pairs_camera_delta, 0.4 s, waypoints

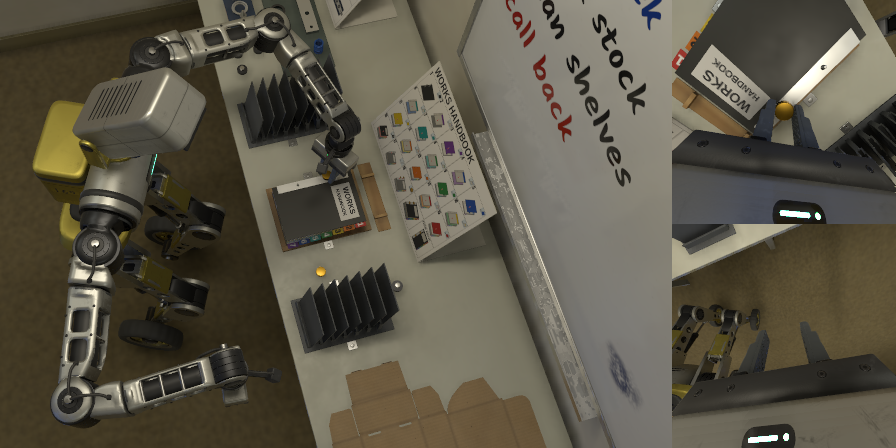R -214 339 1643, -6 35 94, 19 93 -33, 44. L -22 -129 2002, -21 48 85, -74 -65 19, 24. Base. Camera 1916, 6 -34 -94

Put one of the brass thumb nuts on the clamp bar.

R: position x=+0 y=+0 z=+0 | L: position x=+4 y=-2 z=+9 rotation rx=+0.0 ry=+0.1 rz=+0.0 grip=-24 | base forward=+0 left=+0 turn_left=+0.0
